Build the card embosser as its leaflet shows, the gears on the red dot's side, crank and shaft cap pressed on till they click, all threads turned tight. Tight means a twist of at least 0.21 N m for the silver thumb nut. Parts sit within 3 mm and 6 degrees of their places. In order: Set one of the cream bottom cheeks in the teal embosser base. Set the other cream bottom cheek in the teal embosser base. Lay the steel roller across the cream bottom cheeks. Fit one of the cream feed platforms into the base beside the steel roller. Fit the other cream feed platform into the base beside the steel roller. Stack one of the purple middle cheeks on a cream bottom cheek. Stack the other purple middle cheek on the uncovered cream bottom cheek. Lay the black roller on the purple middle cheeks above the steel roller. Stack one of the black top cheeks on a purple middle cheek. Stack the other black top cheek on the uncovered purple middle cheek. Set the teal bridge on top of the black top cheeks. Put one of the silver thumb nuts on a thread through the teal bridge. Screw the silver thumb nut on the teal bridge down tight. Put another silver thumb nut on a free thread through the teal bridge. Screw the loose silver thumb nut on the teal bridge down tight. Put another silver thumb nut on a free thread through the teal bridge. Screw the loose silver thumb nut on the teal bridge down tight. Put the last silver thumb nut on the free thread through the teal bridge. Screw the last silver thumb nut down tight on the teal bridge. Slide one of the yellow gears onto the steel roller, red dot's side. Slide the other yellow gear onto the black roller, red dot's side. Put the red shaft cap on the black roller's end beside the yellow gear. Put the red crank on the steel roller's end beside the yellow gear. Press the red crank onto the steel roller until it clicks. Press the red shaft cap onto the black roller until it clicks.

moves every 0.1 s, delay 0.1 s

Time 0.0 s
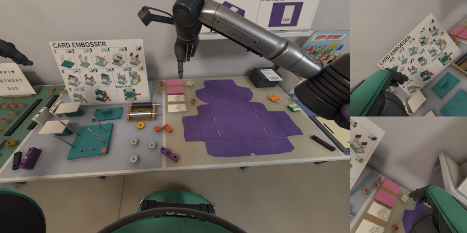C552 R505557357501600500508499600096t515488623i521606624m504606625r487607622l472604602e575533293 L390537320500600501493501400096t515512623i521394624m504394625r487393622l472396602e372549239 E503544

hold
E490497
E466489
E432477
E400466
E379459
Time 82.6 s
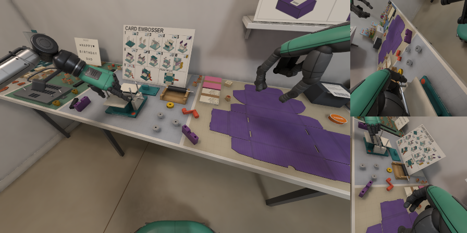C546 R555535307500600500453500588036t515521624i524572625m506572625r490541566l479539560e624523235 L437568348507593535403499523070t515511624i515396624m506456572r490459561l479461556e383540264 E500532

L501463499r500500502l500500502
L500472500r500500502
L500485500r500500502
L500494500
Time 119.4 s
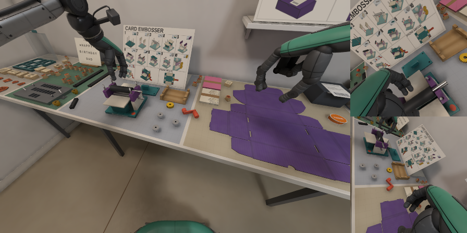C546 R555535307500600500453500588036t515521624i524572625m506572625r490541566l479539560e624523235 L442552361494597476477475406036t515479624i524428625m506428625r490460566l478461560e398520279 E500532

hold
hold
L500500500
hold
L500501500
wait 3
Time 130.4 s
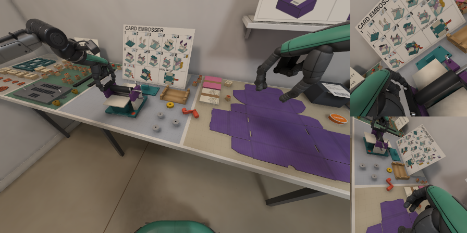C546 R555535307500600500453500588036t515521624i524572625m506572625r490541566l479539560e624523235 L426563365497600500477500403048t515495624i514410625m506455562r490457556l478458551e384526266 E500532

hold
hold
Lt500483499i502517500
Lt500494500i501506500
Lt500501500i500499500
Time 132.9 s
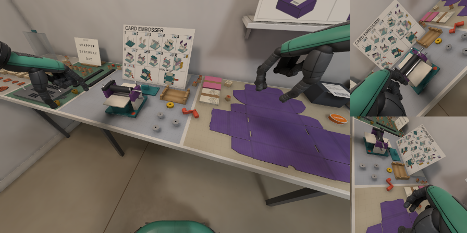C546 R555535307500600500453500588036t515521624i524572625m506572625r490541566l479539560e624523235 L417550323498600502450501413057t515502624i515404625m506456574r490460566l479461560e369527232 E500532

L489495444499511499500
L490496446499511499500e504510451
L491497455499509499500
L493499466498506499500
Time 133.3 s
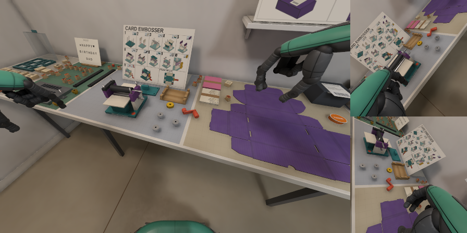C546 R555535307500600500453500588036t515521624i524572625m506572625r490541566l479539560e624524235 L412549300499600501438501422057t515502624i515404625m506456574r490460566l479461560e369529211 E500532

L496500481
L499500493499501500500
hold
hold
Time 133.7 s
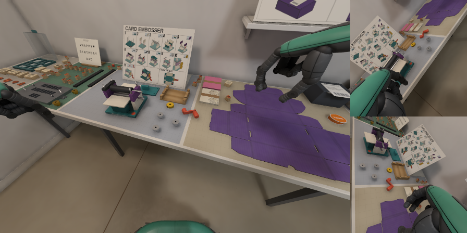C546 R555535307500600500453500588036t515521624i524572625m506572625r490541566l479539560e624523235 L410549294500600500435500424057t515502624i515404625m506456574r490460566l479461560e371532203 E500532

hold
B499496498
B498489494
B496480489
B495472485
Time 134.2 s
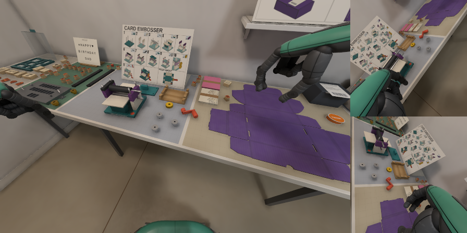C546 R556535307500600500453500588036t515521624i524572625m506572625r490541566l479539560e625523235 L411549294500600500435500424057t515502624i515404625m506456574r490460566l479461560e372531203 E500532

B494464481
B492458478
B491452475
B490448473
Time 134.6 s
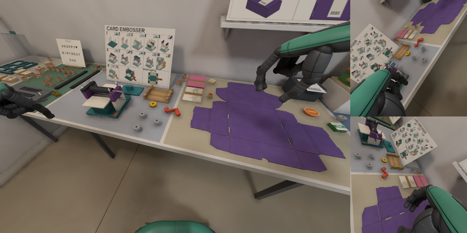C546 R555535307500600500453500588036t515521624i524572625m506572625r490541566l479539560e624523235 L410549294500600500435500424057t515502624i515404625m506456574r490460566l479461560e371531203 E500532

B489445470
B488443469
B488441468
B488441469
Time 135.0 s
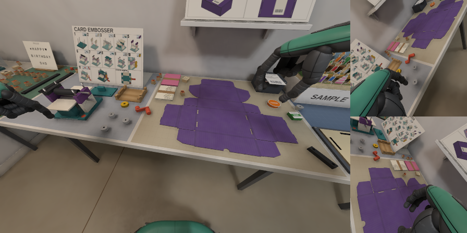C546 R555535307500600500453500588036t515521624i524572625m506572625r490541566l479539560e624523235 L410549294500600500435500424057t515502624i515404625m506456574r490460566l479461560e371531203 E500532

B488443469
B489446471
B490449473
B492454476
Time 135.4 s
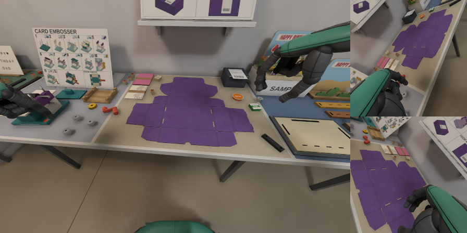C546 R555535307500600500453500588036t515521624i524572625m506572625r490541566l479539560e624523235 L410549294500600500435500424057t515502624i515404625m506456574r490460566l479461560e370531203 E500532

B493460479
B494467482
B495474486
B497483490
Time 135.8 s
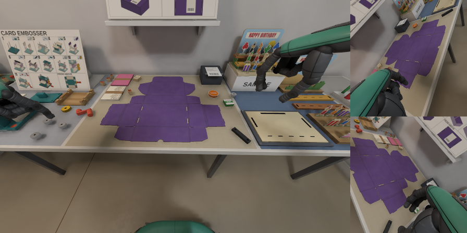C546 R555535307500600500453500588036t515521624i524572625m506572625r490541566l479539560e623523235 L410549294499600500435499424057t515502624i515404625m506456574r490460566l479461560e370531203 E500532

B498491495
hold
hold
hold
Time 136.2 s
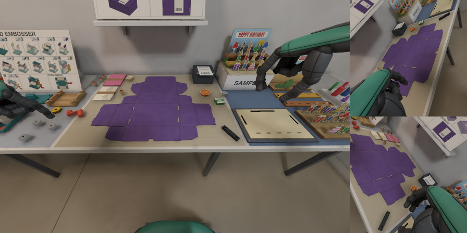C546 R555535307500600500453500588036t515521624i524572625m506572625r490541566l479539560e624523235 L410549294499600500435500424057t515502624i515404625m506456574r490460566l479461560e370531203 E500532

hold
hold
hold
hold
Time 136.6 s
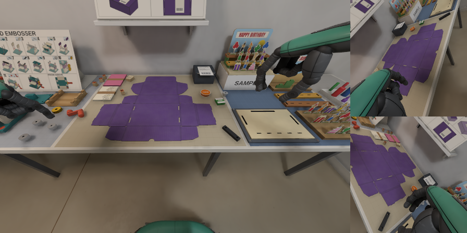C546 R555535307500600500453500588036t515521624i524572625m506572625r490541566l479539560e624523235 L410549294500600500435500424057t515502624i515404625m506456574r490460566l479461560e371532203 E500532

hold
Rt500499501i500502501m500499499
Rt499491501i498511502m500490494
Rt499480501i495523501m499478478
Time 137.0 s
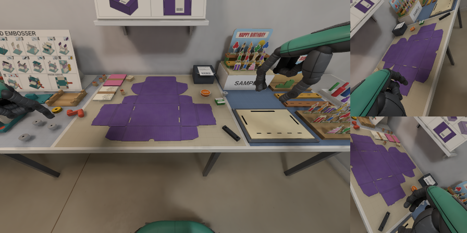C546 R555535307500600500453500588037t515521624i524573625m506572625r490541566l479539560e624523235 L410549294500600500435500424057t515502624i515404625m506456574r490460566l479461560e371532203 E500532

Rt500472499i495528498m500474460
Rt501475498i494522497m501484461
Ri496511497m501495476
Ri497503499m500498491
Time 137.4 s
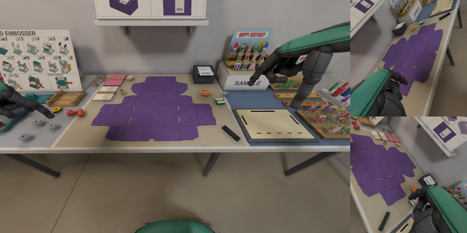C546 R555535307500600500453500588065t515493625i518602625m506545587r490541566l479539560e624523235 L410549294500600500435500424057t515502624i515404625m506456574r490460566l479461560e371532203 E500532

Rm500499494
Rm500499496
Rt500503501i500499500
R500507502t500506501i500499500
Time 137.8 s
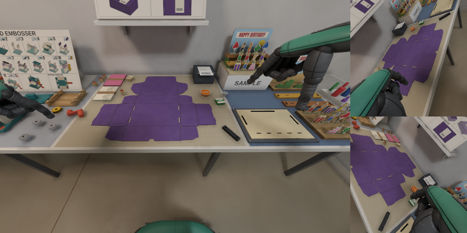C546 R555535307500600500453500588071t515488623i515605624m506544575r490541566l479539560e624523235 L410549294500600500435500424057t515502624i515404625m506456574r490460566l479461560e371532203 E500532

R499520505500499500500t500516503i500488503m500500498r500500499l500500499
R499534508t499503501i499497501m500500499r500499500
R498544511500498500500
R498550513i500503499m500500501r500500501
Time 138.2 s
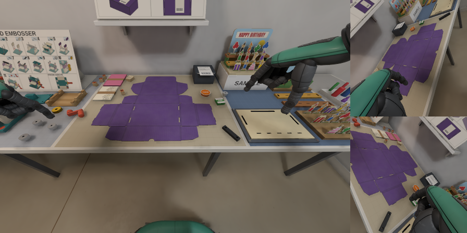C546 R555543309500600500452500588057t515499625i515597626m506544573r490540565l479539559e624525234 L410549294500600500435500424057t515502624i515404625m506456574r490460566l479461560e371532203 E500532

R498552513500498500500t500498499l500500501
R498551513501498500500
R498550513501498500500
R498544511
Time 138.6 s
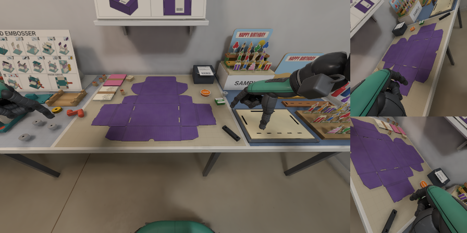C546 R555564314500600499450501586063t515494624i515600625m506543574r490540566l479539560e625528233 L410549294500600500435500424057t515502624i515404625m506456574r490460566l479461560e371532203 E500532

R498535509500499500500
R499522506
R500509502
hold
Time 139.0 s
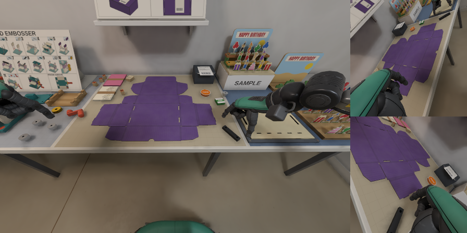C546 R554579318500600499448501585064t515493624i515600625m506543574r490540566l479539560e624531236 L410549294500600500435500424057t515502624i515404625m506456574r490460566l479461560e371531203 E500532

hold
R500501500
R500509499
R500517497500501500500
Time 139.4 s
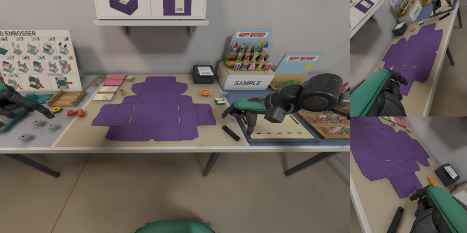C546 R554580318500600500448500586064t515493624i515600625m506543574r490540566l479539560e624531236 L410549294500600500435500424057t515502624i515404625m506456574r490460566l479461560e371532203 E500532

R501521497
R501520499
R500516500
R499512500
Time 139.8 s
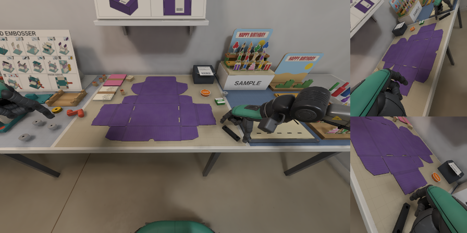C546 R554587317500600500449500586064t515493624i515600625m506543574r490540566l479539560e624532235 L410549294500600500435500424057t515502624i515404625m506456574r490460566l479461560e371532203 E500532

R500506500
hold
hold
hold
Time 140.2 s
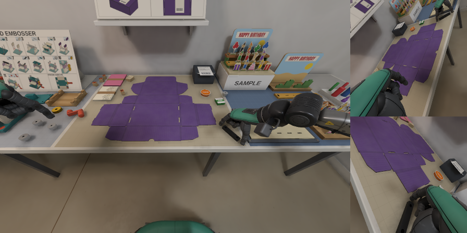C546 R554590318500600500449500586064t515493624i515600625m506543574r490540566l479539560e624533235 L410549294500600500435500424057t515502624i515404625m506456574r490460566l479461560e371532203 E500532

R500500500t500506500i500494500
R500499500
Rt500506500i500494500
Rt500506500i500493500
Rt500507500i500493500
Rt500507500i500493500
Rt500507500i500492500
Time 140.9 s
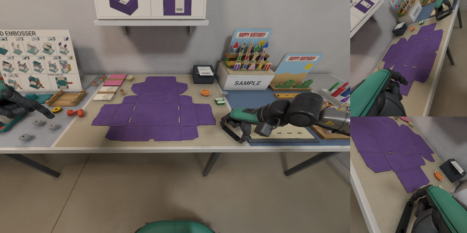C546 R554590318500600500449500586051t515501624i515592625m506543574r490540566l479539560e624533235 L410549294500600500435500424057t515502624i515404625m506456574r490460566l479461560e371532203 E500532

Ri500493501
Rt501513501i501486501m500500498r500500497l500500498
Rt501521500i501478500m500500497l501500497
Rt501523499i502476499m500500497r500500497
R501501500500500500500m500500497r500500497l501501497
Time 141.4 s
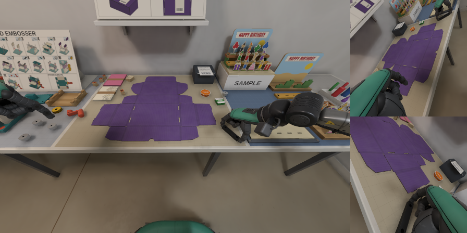C546 R554590318500600500449500586048t515504624i515590625m506544573r490540564l479539558e624533235 L410549294500600500435500424057t515502624i515404625m506456574r490460566l479461560e371532203 E500532

Rm500500497r500500497
Ri501477499m500500497r500500497l500500498
R500499500m500500497r500500497l500500498
R500489500
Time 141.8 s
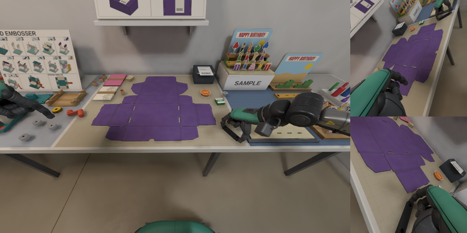C546 R554590318500600500449500586047t516505624i515590625m506544569r490540561l479540555e624533235 L410549294500600500435500424057t515502624i515404625m506456574r490460566l479461560e371532203 E500532

R500476501m500500497r500501497l500501498
R498463504
R495456509500501500500m500500497l500501498e498491511
R492456519500502500500m500501498r499501499
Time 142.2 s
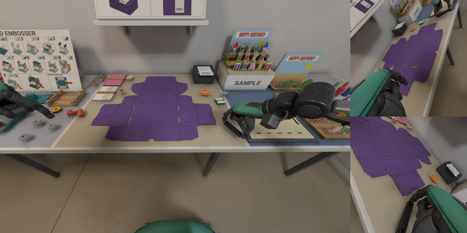C546 R554582318500600500449500586047t515504624i515590625m506544566r490541558l479541553e624532235 L410549294500600500435500424057t515502624i515404625m506456574r490460566l479461560e371532203 E500532

R490459526500502500500
R488463528500502500500
R489465527500502500500t500522499m500501499r500501499l500501499
R491471521
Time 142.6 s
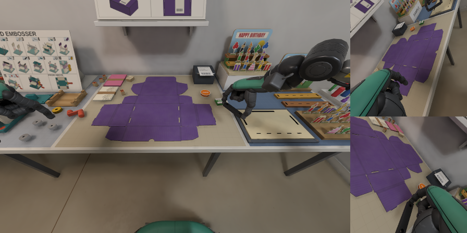C546 R550565328500600500451500587047t515504624i515590625m506545564r490542557l478541552e621529247 L410549294500600500435500424057t515502624i515404625m506456574r490460566l479461560e371532203 E500532

R493478515
R497488508
hold
R500499500
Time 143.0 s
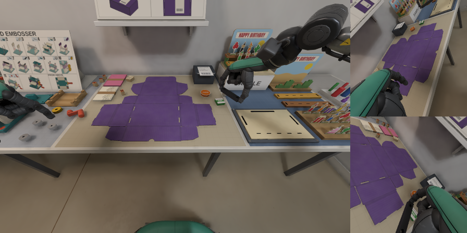C546 R548555335500600500452500588048t514504624i515589625m506545563r490542556l478542551e617527255 L410549294500600500435500424057t515502624i515404625m506456574r490460566l479461560e371532203 E500532

hold
B501499499
B505493492
B512482480
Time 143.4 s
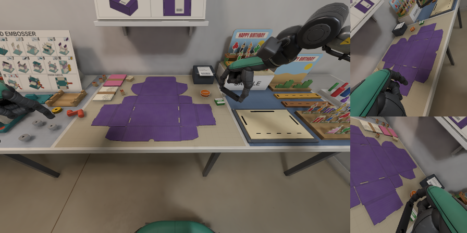C546 R548555335500600500452500588048t514504624i515589625m506545563r490542556l478542551e617527255 L410549294500600500435500424057t515502624i515404625m506456574r490460566l479461560e371532203 E500532

B521470465
B528459453
B532452445
B533449442
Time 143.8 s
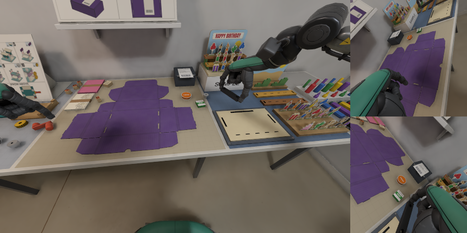C546 R548555335501600500452500588048t514504624i515589625m506545563r490542556l478542551e614527256 L410549294500600500435500424057t515502624i515404625m506456574r490460566l479461560e369532198 E500532

B531451444
B528457451
B522466462
B515479475
